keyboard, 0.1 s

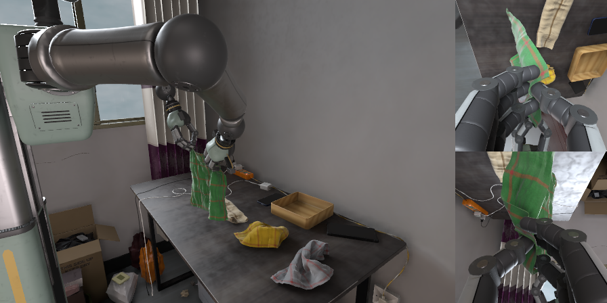R -55 244 848, -26 65 71, -88 13 -45, 0, tips 0 -6 145, 23 -3 145, 0 9 149, -23 -5 144. L -155 203 961, 36 92 -14, 82 -24 53, 0, tips 0 9 145, 23 0 145, 0 -8 149, -23 4 145. Base. Camera 1255, -1 23 97, 100 4 0

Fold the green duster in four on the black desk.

R> a2 r4 s3 k3 l2 L> a2 f4 w4 k1
